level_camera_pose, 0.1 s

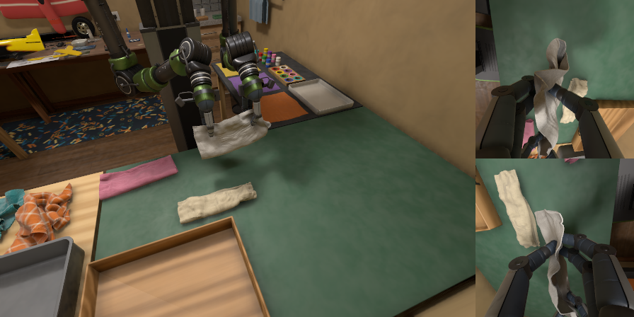R -105 426 561, 5 98 -17, -24 18 95, 0, tips 0 -1 144, 12 17 144, -12 11 149. L 37 425 610, 5 98 -17, 40 -17 -90, 0, tips 0 -3 143, 12 -18 144, -12 -12 148. Base. Camera 600, -3 70 72, 100 4 0
R474606390505598483476518595000t500500500i500500500m500500500 L509606402505598483540483410000t500500500i500500500m500500500 B500500500

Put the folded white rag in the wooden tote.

R474607389505598484476517595000t500524484i500488495m500472486 L509607401505599484540483410000t500480486i500507498m500528487 B543490499
